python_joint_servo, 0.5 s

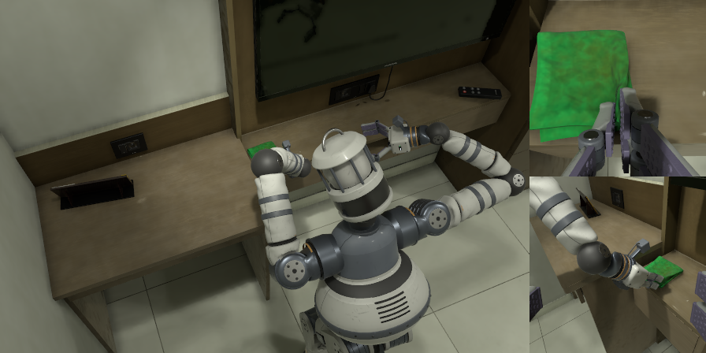R joints 154 93 81 138 127 43 -7, 344 -153 221, 46 82 -36, 84 -53 -13, 120. L joints 149 -4 36 103 59 42 125, 551 28 -28, 70 -1 -71, -1 -100 0, 4. Torso joints 365. Camera -495 500 1462, 55 -21 -81, -37 -93 -1
right.servo_j([2.686, 1.623, 1.417, 2.417, 2.224, 0.759, -0.118])
right.gripper.move(0.120)
left.servo_j([2.605, -0.062, 0.626, 1.793, 1.034, 0.735, 2.180])
left.gripper.move(0.004)
torso.move(0.365)

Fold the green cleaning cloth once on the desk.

right.servo_j([2.685, 1.624, 1.416, 2.417, 2.224, 0.758, -0.120])
left.servo_j([2.718, -0.059, 0.633, 1.801, 1.159, 0.704, 2.063])
left.gripper.move(0.000)
